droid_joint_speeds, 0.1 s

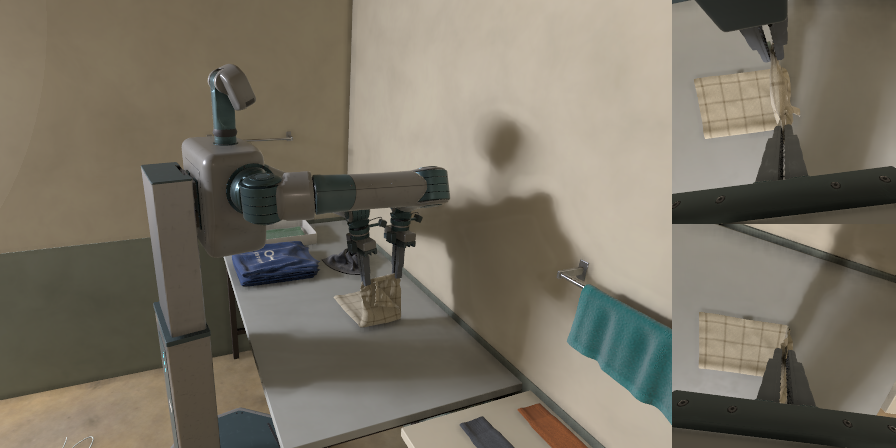R joints 94 21 -117 93 -86 70 -107, 605 -113 179, -6 -8 -99, -5 -99 9, 9. L joints 64 7 -84 108 58 -96 93, 481 -103 177, 13 -9 -99, -7 -99 9, 4. Torso joints 835. Base. Camera -276 -1217 900, 46 81 -36, 87 -49 2

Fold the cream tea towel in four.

[0.02, 0.22, -0.03, 0.16, -0.07, -0.02, 0.00, 0.96, 0.00, -0.21, -0.02, -0.17, -0.03, -0.01, 0.00, 1.00, 0.000, 0.010, 0.063, 0.04]
